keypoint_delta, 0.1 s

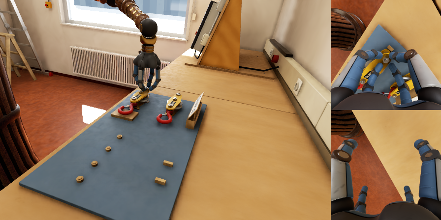R -423 163 -4, 1 100 -1, 2 -1 -100, 195, tips 0 -110 179, 109 0 179, 0 109 179, -109 0 179. L -68 385 977, 0 100 1, 38 0 93, 32, tips 0 26 179, 27 0 179, 0 -26 179, -26 0 179. Base. Camera 1416, 4 47 88, 100 -8 0

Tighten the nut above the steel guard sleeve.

R500500500i500500500m500500500 L500501500497500492503500508t500495500i495500500m500504500r506500500 B500500500
